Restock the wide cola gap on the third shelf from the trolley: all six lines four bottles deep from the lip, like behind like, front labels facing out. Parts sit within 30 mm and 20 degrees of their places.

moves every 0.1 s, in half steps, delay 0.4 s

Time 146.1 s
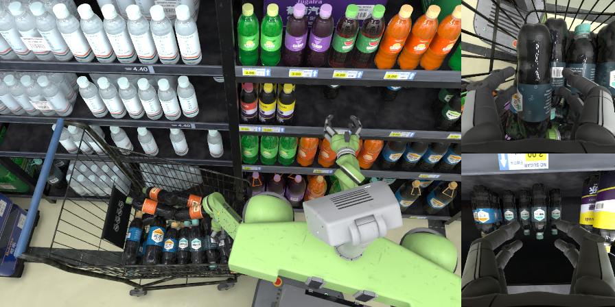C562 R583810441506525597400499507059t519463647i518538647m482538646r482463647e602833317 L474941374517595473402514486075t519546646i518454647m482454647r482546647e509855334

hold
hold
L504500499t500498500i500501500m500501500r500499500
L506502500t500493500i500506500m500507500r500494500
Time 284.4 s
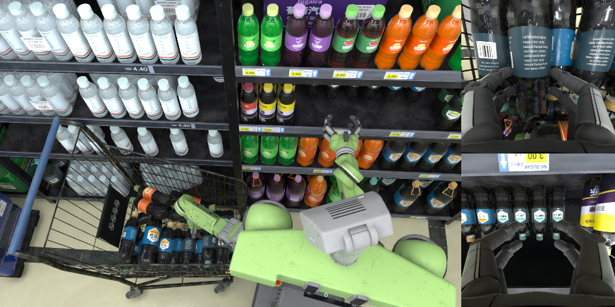C562 R583811441507525596400500507059t518463646i518538646m482537646r482463646e599843325 L448958383527594480404529505056t519526645i518454646m482454646r482528646e484864353

L500462500i500552482m500553482
L495448503
L493432504
L490414507
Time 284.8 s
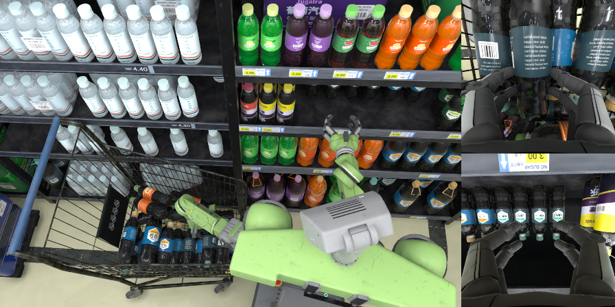C562 R582811442507525596400501507059t518463646i518538646m482537646r482463646e599843325 L448957383527594479404528505053t519525645i518456646m482455646r482528646e484864353

L489406509
L487408509
L490422507
L492440506
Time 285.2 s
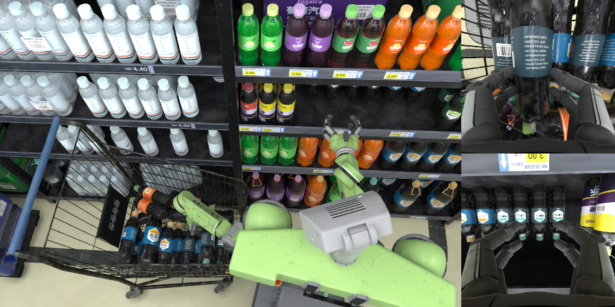C562 R583811441507525596400501507059t518463646i518538646m482537646r482463646e599843324 L447946384526595480404527506053t519525645i518456646m482455646r482527646e488865350

Re500498500 L495464503e492500506
L498484499
hold
hold
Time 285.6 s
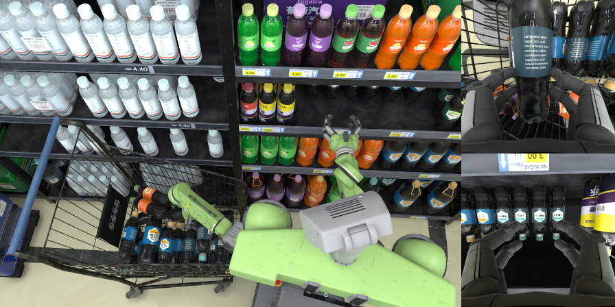C562 R582811442507525596400501507059t518463646i518538646m482537646r482463646e599843325 L444928386525595480404527506053t519525645i518456646m482455646r482528646e488864350

R501494496499492502500t500499500i500501500m500502500r500498500 L501484502501490502500
R499490498499484504500t500493500i500507500m500508500r500493500 L500468506503480503500
R499486498496474505500t500488500i500512500m500513500r500488500 L501452511505468505500
R499486496496464505500t500484500i500516500m500516500r500484500 L502440515505458505500
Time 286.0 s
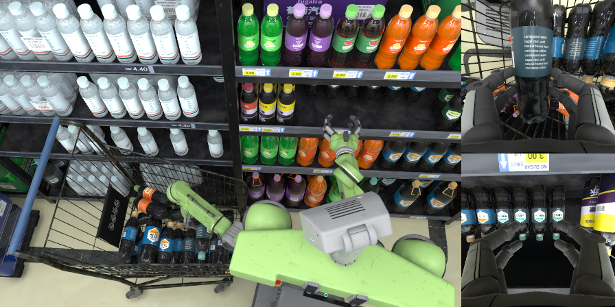C562 R582811442507525596400501507059t518463646i518538646m482537646r482463646e599843324 L444927386526595480404527505053t519525645i518456646m482455646r482528646e488864350

R503484490500456506500t500485500i500515500m500515500r500484500 L505428520507450506500
R508486486502450509500 L506420524507444506500
R510486478506448510500i500505500r500495500 L507416527505440504500
R512488470507448510500 L509414534504440501500t500469486
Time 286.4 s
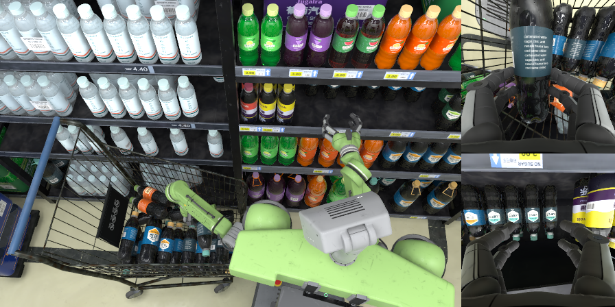C562 R581809442493527596400498493077t518453646i518546647m482546647r482454646e601842324 L444920388525596487404524489053t519525645i518456646m482455646r482528646e489863349

R515490463507448510500 L513412541505440497500
R516490457509446511500 L521412550505440495500
R519494453513446512500 L533414559507442491500
R520498452515450513500 L548416567506444485500
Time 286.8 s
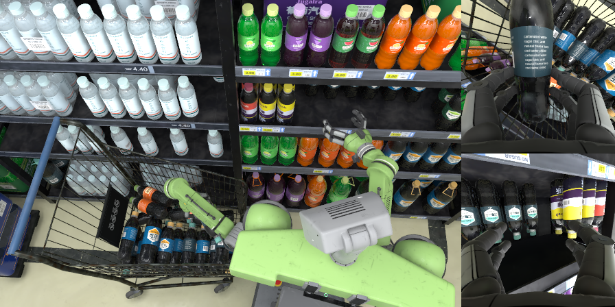C562 R582806438455523586411493455101t518441646i518558647m482558647r482441646e608841324 L446902396523597504417522448053t519525645i518456646m482455646r482528646e491856347

R517502455515456513500 L564420568506448477500
R511504461513464512500 L581426568506452471500
R506504471511474511500 L593438561506460464500
R504504478508482508500e505506505 L603444554504468457500e519460497
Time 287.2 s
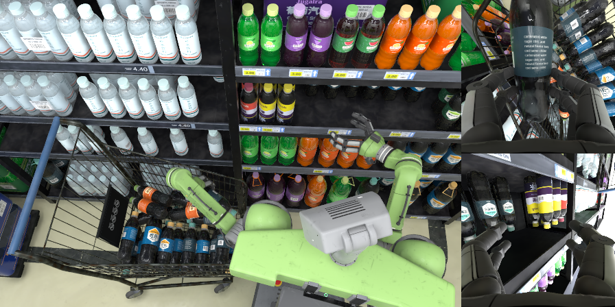C562 R584804428425511565434492426101t518441646i518559647m482559647r482441646e613842327 L452885408523596518447528420053t519525645i518456646m482455646r482528646e493846348

R502504486505490504500 L610450543500476454500e516476502
L614454536497482451500e513492504
R501502496499498502500 L619460527492486448500e510504509
L620458523486492446500e508502508
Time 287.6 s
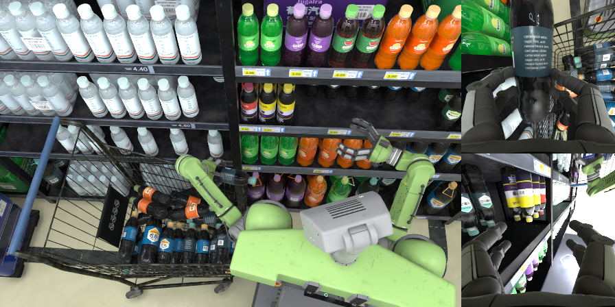C562 R585805422414501551449494414102t518441646i518559647m482559647r482441646e615843328 L468873421535589529477538410053t519525645i518456646m482456646r482528646e495840348

L620460515482498445500e507502512
L622458509480502445500e509502513
L622456503480506447500e511504513
L623456499479512448500m500552482r500454476e513508514
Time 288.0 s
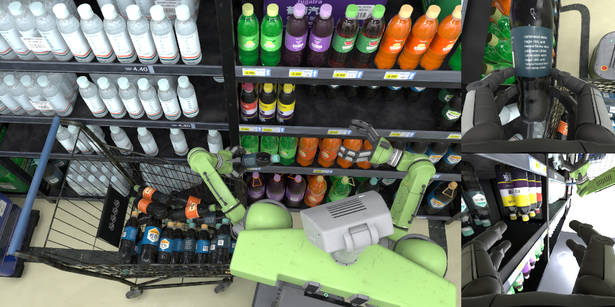C562 R585805421412499548452495412102t518441646i518559647m482559647r482441646e616843328 L493864429559574531503537407053t519525645i518456646m482455646r482528646e499838348

L620454494479514448500
L619450490482516447500
L618446487486516446500
L614444484488514447500
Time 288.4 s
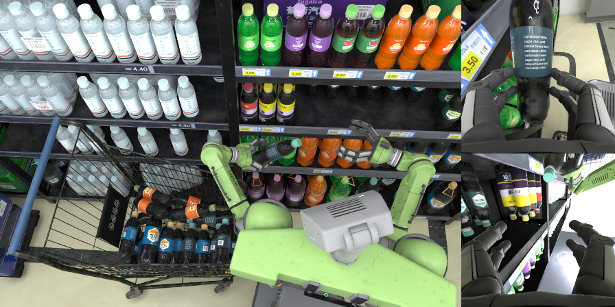C562 R585805421412499548452495412102t518441646i518559647m482559647r482441646e616843328 L520855431583552520511519402053t519525645i518456646m482455646r482528646e501838350

L604446483489508449500
L591450486492504454500
L567462490496502463500
L546474492499500475500
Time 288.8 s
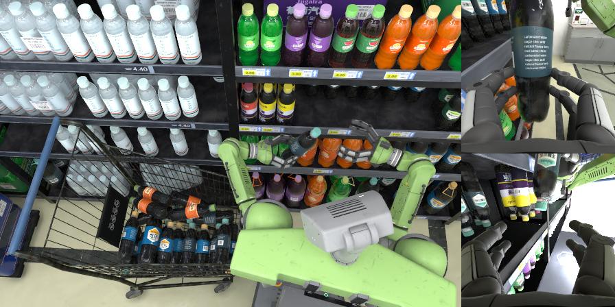C562 R585805421412499548452495412102t518441646i518559647m482559647r482441646e616844328 L548843428599515503503501400054t519525645i518456646m482455646r482528646e506840352

L524486494500500485500t500470487
L509492496500500492500
L501494498
hold
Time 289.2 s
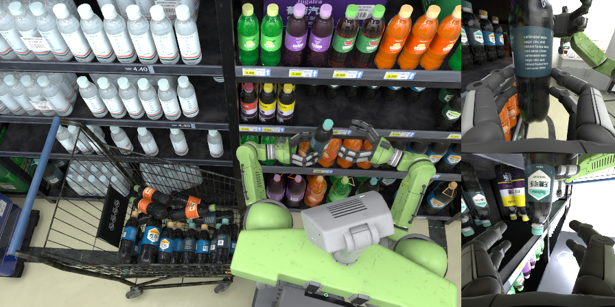C562 R586805421412499548452495412102t518441646i518559647m482559647r482441646e616844328 L563835427600492501500496400054t519525645i518456646m482455646r482528646e509842350

hold
hold
R479502509502500507500t500510500i500495500m500494500r500506500
R459506522504500516500t500515500i500489500m500489500r500512500
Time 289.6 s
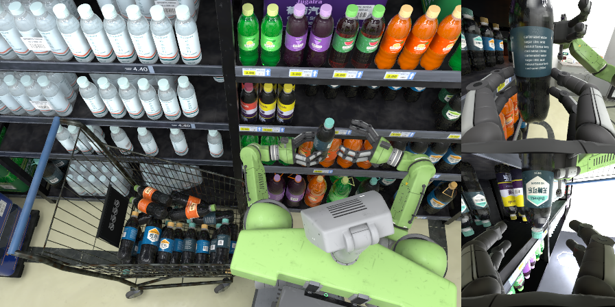C562 R586805421412499548452495412102t518441646i518559647m482559647r482441646e616844328 L565834426599487501500495400054t519525645i518456646m482455646r482528646e510843349

R449504527504500516500i500488500m500488500r500512500
R451500526503500511500i500488500m500488500r500512500
R457496521i500488500m500488500r500512500
R465496515t500502500i500488500m500488500r500512500
R479496507t500505500i500488500m500488500r500512500
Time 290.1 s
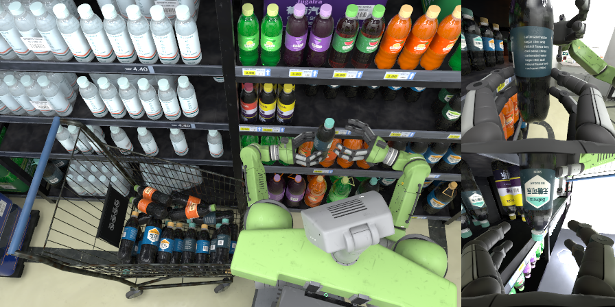C562 R580806425412492548453493412083t518453646i518551647m482551647r482449646e614845329 L565834426599487501500495400054t519525645i518456646m482455646r482528646e510843349

Rt500508500i500488500m500488500r500512500
Rt500512500i500501500m500488500r500512500
Rt500512500m500488500r500512500
Rt500499500m500488500r500512500
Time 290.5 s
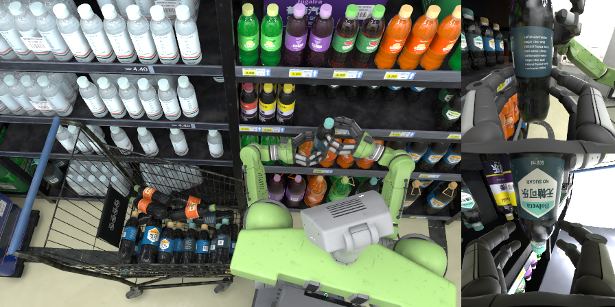C562 R572805429413489547453492412066t518456646i518539647m482538647r482462646e612846331 L565834426599487501500495400054t519525645i518456646m482455646r482528646e510843349

Rm500488500r500512500
Rt500515497i500479496m500484494r500515494
Rt500531491i500461487m500467481r500532482
Rt500539484i500449476m500455468r500544469
